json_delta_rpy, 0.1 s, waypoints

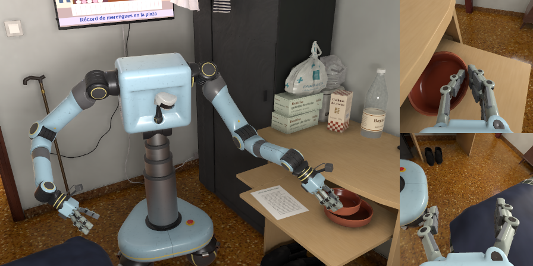R 359 -330 -29, 35 72 -59, 93 -25 25, 104. L 711 527 91, 55 54 -63, 61 -78 -14, 6. Camera 1650 -243 876, -88 25 -40, 28 96 -3

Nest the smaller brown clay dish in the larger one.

{"right": {"position": {"x": -0.9, "y": -0.2, "z": -0.5}}, "left": {"position": {"x": -4.2, "y": 38.1, "z": -10.7}, "rotation": {"roll": 0.5, "pitch": 0.2, "yaw": 0.1}, "grip": 0.00}}
